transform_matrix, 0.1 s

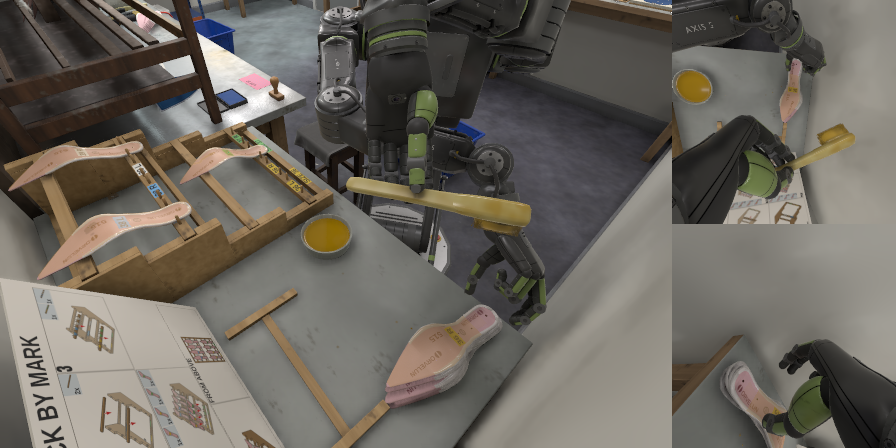R 607 171 891, 51 -24 -82, 52 85 7, 64, tips 15 7 125, 24 86 126, 6 86 125, -10 40 66, -22 39 60. L 657 6 1157, 92 19 -35, 38 -12 92, 3, tips 12 -39 123, 21 -56 127, 4 -58 126, -12 -57 121, -28 -65 110. Base. Camera 928 -15 1387, -65 -16 -75, -23 97 -1
right matrix: -0.685 0.516 0.514 0.607 0.461 0.853 -0.243 0.171 -0.564 0.071 -0.823 0.891; gripper: 0.064; thumb: 0.015 0.007 0.125; index: 0.024 0.086 0.126; middle: 0.006 0.086 0.125; ring: -0.010 0.040 0.066; little: -0.022 0.039 0.060
left matrix: -0.131 0.376 0.917 0.657 0.975 -0.117 0.187 0.006 0.178 0.919 -0.351 1.157; gripper: 0.003; thumb: 0.012 -0.039 0.123; index: 0.021 -0.056 0.127; middle: 0.004 -0.058 0.126; ring: -0.012 -0.057 0.121; little: -0.028 -0.065 0.110
base: 0.000 0.000 0.000

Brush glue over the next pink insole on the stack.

right matrix: -0.711 0.588 0.386 0.617 0.533 0.808 -0.250 0.161 -0.459 0.028 -0.888 0.890; thumb: 0.015 0.007 0.124; ring: -0.011 0.040 0.066; little: -0.021 0.039 0.059
left matrix: -0.131 0.375 0.918 0.657 0.975 -0.118 0.187 0.006 0.178 0.919 -0.351 1.157; gripper: 0.000; thumb: 0.014 -0.051 0.118; index: 0.020 -0.047 0.124; middle: 0.004 -0.058 0.125; ring: -0.011 -0.053 0.119
